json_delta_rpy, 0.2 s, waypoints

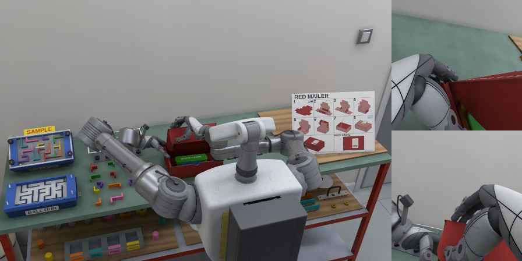R 629 86 211, 41 62 -66, 86 -1 52, 45, tips 13 19 134, 25 81 136, 7 81 136, -11 81 131. L 678 110 75, -39 -75 -54, -91 24 33, 101, tips 9 9 133, 25 -109 136, 7 -109 135, -11 -109 131. Base. Camera -843 435 1274, 79 -24 -57, -28 -96 1

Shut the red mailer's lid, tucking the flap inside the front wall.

{"right": {"position": {"x": -24.3, "y": 1.7, "z": -40.7}, "rotation": {"roll": -0.8, "pitch": 1.7, "yaw": 0.8}, "grip": 0.35, "thumb": {"thumb_x": 0.5, "thumb_y": 9.4, "thumb_z": -1.6}, "index": {"index_x": 0.0, "index_y": -6.3, "index_z": -1.2}, "middle": {"middle_x": 0.0, "middle_y": -4.2, "middle_z": -1.1}, "ring": {"ring_x": 0.0, "ring_y": -5.8, "ring_z": 0.0}}, "left": {"position": {"x": -0.7, "y": 0.9, "z": -8.5}, "rotation": {"roll": -0.5, "pitch": -2.2, "yaw": 0.4}, "grip": 0.83, "thumb": {"thumb_x": 2.0, "thumb_y": -12.0, "thumb_z": 2.0}, "index": {"index_x": -0.1, "index_y": 0.7, "index_z": 0.0}, "middle": {"middle_x": 0.0, "middle_y": -0.2, "middle_z": 0.0}, "ring": {"ring_x": 0.1, "ring_y": 0.1, "ring_z": -0.1}}, "base": {"forward": 0.2, "left": 0.4, "turn_left": 0.0}}
